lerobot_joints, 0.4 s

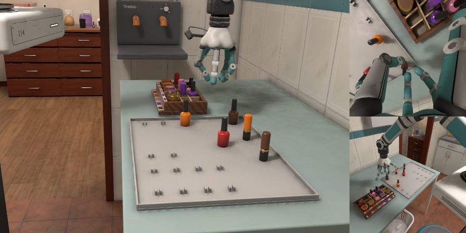R joints -26 48 86 1 46 12, 605 275 139, 0 1 -100, 97 23 0, 31, tips 0 -24 147, 113 -37 129, 14 19 147, -14 19 147, -113 -37 129. Torso joints 858. Base. Camera 569 -847 394, -7 94 -33, 100 9 3
{"j1.pos": -26.4, "j2.pos": 47.8, "j3.pos": 85.9, "j4.pos": 1.0, "j5.pos": 46.0, "j6.pos": 12.3, "grip.pos": 20, "thumb_x.pos": 0.0, "thumb_y.pos": -23.6, "thumb_z.pos": 146.6, "index_x.pos": 112.9, "index_y.pos": -36.8, "index_z.pos": 129.0, "middle_x.pos": 14.2, "middle_y.pos": 19.2, "middle_z.pos": 146.7, "ring_x.pos": -13.6, "ring_y.pos": 18.9, "ring_z.pos": 146.7, "little_x.pos": -112.8, "little_y.pos": -36.7, "little_z.pos": 129.1, "t1.pos": 857.8, "forward.pos": 0.0, "left.pos": 0.0, "turn_left.pos": 0.0}

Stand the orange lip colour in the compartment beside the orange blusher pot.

{"j1.pos": -16.8, "j2.pos": 49.7, "j3.pos": 82.6, "j4.pos": 0.6, "j5.pos": 47.4, "j6.pos": 3.1, "grip.pos": 20, "thumb_x.pos": 0.0, "thumb_y.pos": -23.6, "thumb_z.pos": 146.5, "index_x.pos": 113.0, "index_y.pos": -36.8, "index_z.pos": 129.4, "middle_x.pos": 14.5, "middle_y.pos": 19.2, "middle_z.pos": 146.2, "ring_x.pos": -13.3, "ring_y.pos": 18.5, "ring_z.pos": 146.7, "little_x.pos": -113.1, "little_y.pos": -36.8, "little_z.pos": 128.8, "t1.pos": 857.7, "forward.pos": 0.0, "left.pos": -0.1, "turn_left.pos": 0.0}
